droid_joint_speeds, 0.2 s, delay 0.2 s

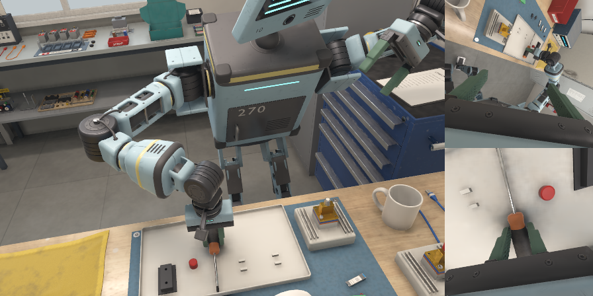R joints 117 51 -95 105 -91 85 -120, 498 -261 26, 0 1 -100, -10 -99 -1, 31. L joints 164 62 -100 113 -40 68 -112, 403 173 363, 16 -69 -71, 17 -69 70, 110. Torso joints 411. Base. Camera 1041 -293 740, -78 11 -61, 20 98 -7

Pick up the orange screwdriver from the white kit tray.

[0.27, -0.08, 0.19, -0.14, 0.43, 0.32, 0.23, 0.86, -0.48, -0.30, 0.38, 0.00, -0.35, -0.19, 0.29, 0.45, -0.005, 0.000, 0.000, 0.00]
